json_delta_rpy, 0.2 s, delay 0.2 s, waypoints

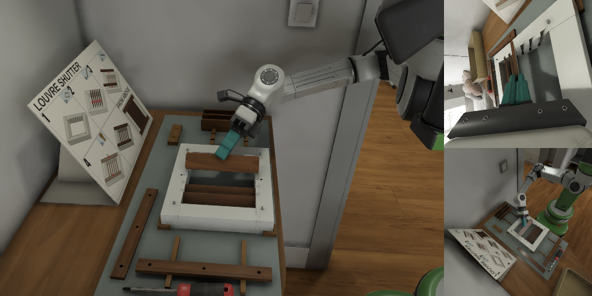R 681 -199 91, 55 57 -61, -5 -71 -71, 5. Base. Camera 706 558 617, -3 -83 -56, -100 2 2

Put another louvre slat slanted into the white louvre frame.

{"arm": {"position": {"x": 0.4, "y": 5.7, "z": -6.2}, "rotation": {"roll": -0.1, "pitch": 0.0, "yaw": 0.0}, "grip": 0.00}, "base": {"forward": -0.3, "left": -0.1, "turn_left": 0.0}}
